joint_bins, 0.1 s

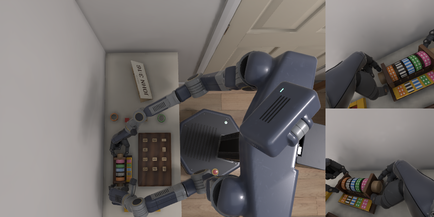R joints -11 35 -41 40 98 -24 -15, 526 197 39, -22 82 -53, 97 26 0, 25, tips 16 19 124, 15 75 125, 6 43 72, -10 41 62, -22 39 56. L joints 16 10 18 88 23 -67 -18, 485 345 42, 7 -25 -97, -97 -26 0, 25, tips 15 -19 124, 15 -75 125, 6 -44 71, -10 -40 63, -21 -40 57. Torso joints 658. Base. Camera 322 128 1405, 4 -15 -99, -97 -24 0

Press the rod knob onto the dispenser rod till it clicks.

135 129 117 133 119 130 140 67 128 128 128 128 128 128 128 128 128 128 128 128 128 128 129 133 131 132 122 138 124 120 65 128 127 128 128 128 128 128 128 129 128 128 130 128 128 129 128 128 128 128
